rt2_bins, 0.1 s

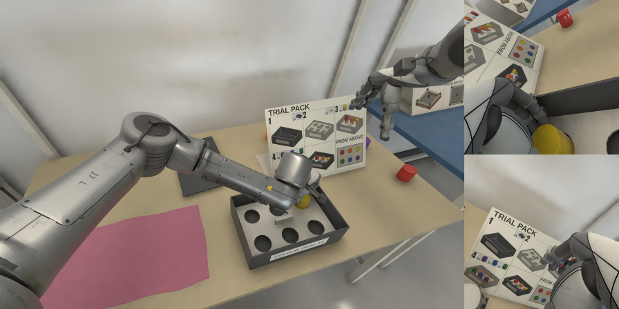R 546 -330 379, 0 0 -100, 100 0 0, 104, tips 9 -10 133, 25 112 135, 7 113 135, -11 113 131. L 552 -253 69, 0 0 -100, -71 71 0, 40, tips 14 -21 134, 26 -76 136, 7 -77 135, -11 -47 60. Base. Head -1 44. Camera 138 -6 665, 72 -2 -69, -2 -100 0

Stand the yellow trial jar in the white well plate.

0 128 128 128 128 128 128 0 128 128 128 128 128 128 128 128 128 128 128 128 128 128 127 128 128 128 195 128 128 128 128 128 128 128 128 128 128 128 128 128 128 128 128 128
